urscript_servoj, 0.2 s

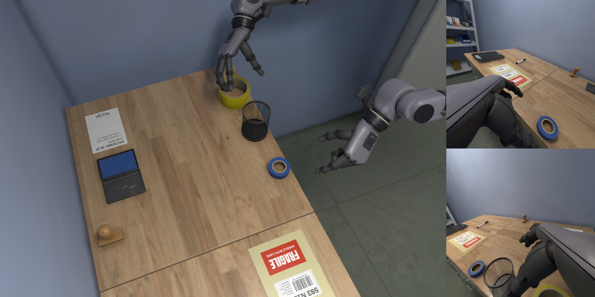R joints -6 9 99 -121 61 169, 416 -68 162, -11 67 -73, 97 24 7, 96, tips 15 -10 123, 26 104 125, 5 104 125, -16 103 122, -39 100 104. L joints -41 10 130 161 44 -85, 311 209 116, 56 -37 -74, -48 -87 7, 56, tips 15 2 125, 25 -94 126, 5 -44 74, -11 -40 66, -27 -37 59. Torso joints 644. Camera 719 578 925, -18 -50 -85, -94 35 -1
servoj([-0.1083, 0.1570, 1.7270, -2.1182, 1.0652, 2.9444]) # right
rq_move(0) # right
set_thumb([0.015, -0.010, 0.123]) # right
set_index([0.026, 0.104, 0.125]) # right
set_middle([0.005, 0.104, 0.125]) # right
set_ring([-0.016, 0.103, 0.122]) # right
set_little([-0.039, 0.100, 0.104]) # right
servoj([-0.7150, 0.1690, 2.2759, 2.8077, 0.7629, -1.4816]) # left
rq_move(107) # left
set_thumb([0.015, 0.002, 0.125]) # left
set_index([0.025, -0.094, 0.126]) # left
set_middle([0.005, -0.044, 0.074]) # left
set_ring([-0.011, -0.040, 0.066]) # left
set_little([-0.027, -0.037, 0.059]) # left
set_torso([0.644])

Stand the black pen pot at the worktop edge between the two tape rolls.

servoj([-0.0997, 0.1887, 1.7472, -2.0992, 1.0784, 2.9749]) # right
set_index([0.025, 0.103, 0.125]) # right
set_ring([-0.016, 0.104, 0.122]) # right
set_little([-0.039, 0.101, 0.104]) # right
servoj([-0.7153, 0.1683, 2.2764, 2.8055, 0.7637, -1.4811]) # left
